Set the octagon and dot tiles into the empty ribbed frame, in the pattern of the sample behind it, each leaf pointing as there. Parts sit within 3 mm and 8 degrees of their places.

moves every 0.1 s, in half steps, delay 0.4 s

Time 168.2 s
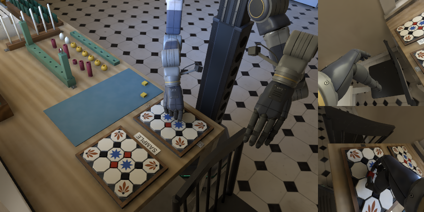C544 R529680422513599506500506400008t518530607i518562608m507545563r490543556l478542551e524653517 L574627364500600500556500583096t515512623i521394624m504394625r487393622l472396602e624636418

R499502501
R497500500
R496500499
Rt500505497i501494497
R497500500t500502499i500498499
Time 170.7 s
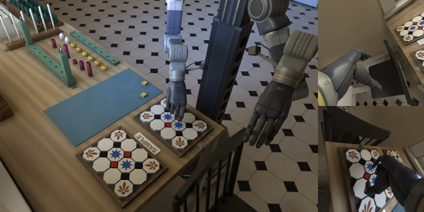C544 R528674422499600500501500400038t516512614i514586619m506544574r490541565l479539559e525653519 L574627364500600500556500583096t515512623i521394624m504394625r487393622l472396602e624636418

R403496543501514499500
R414490537500512500500
R429486534500510500500
R451484525500506500500
R471484516501504501500
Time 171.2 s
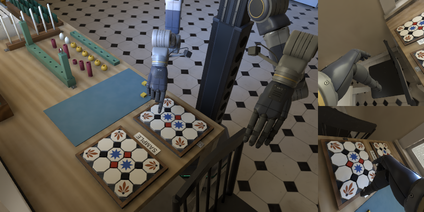C544 R510665429500600499490499400070t516489623i515605624m506544574r490540566l478539560e523654521 L574627364500600500556500583096t515512623i521394624m504394625r487393622l472396602e624636418

R486490509
R497496503
hold
hold
hold
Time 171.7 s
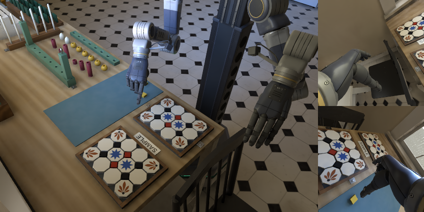C544 R490662438500600500481500402072t515487623i515605624m506544574r490540566l478539560e521654521 L574627364500600500556500583096t515512623i521394624m504394625r487393622l472396602e624636418

R497476509
R496450516
R496436521e494492463
R496434521e493488458
R498446517
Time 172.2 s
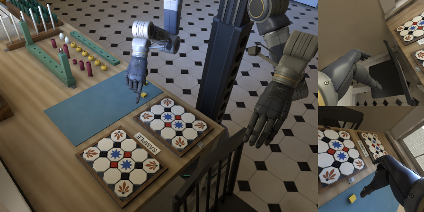C544 R490662438500600500481500402072t515487623i515605624m506544574r490540566l478539560e521654521 L574627364500600500556500583096t515512623i521394624m504394625r487393622l472396602e624636418

R497462511
R499480507
R499494504
hold
hold
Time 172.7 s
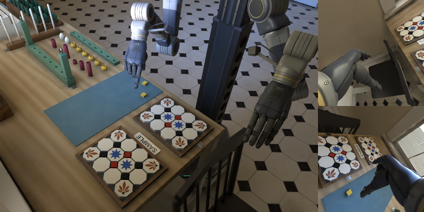C544 R489646443500600500481500402072t515488623i515605624m506544574r490540566l478539560e519651512 L574627364500600500556500583096t515512623i521394624m504394625r487393622l472396602e624636418

hold
hold
hold
hold
hold
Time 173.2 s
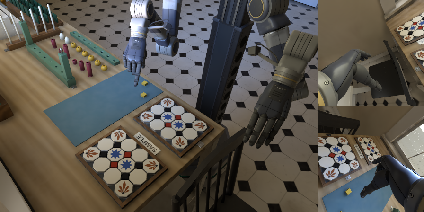C544 R488644443500600500481500402072t515488623i515605624m506544574r490540566l478539560e518651510 L574627364500600500556500583096t515512623i521394624m504394625r487393622l472396602e624636418

hold
hold
hold
hold
hold
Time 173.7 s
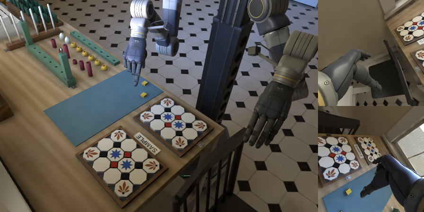C544 R488644443500600500481500402072t515488623i515605624m506544574r490540566l478539560e518651510 L574627364500600500556500583096t515512623i521394624m504394625r487393622l472396602e624636418

done
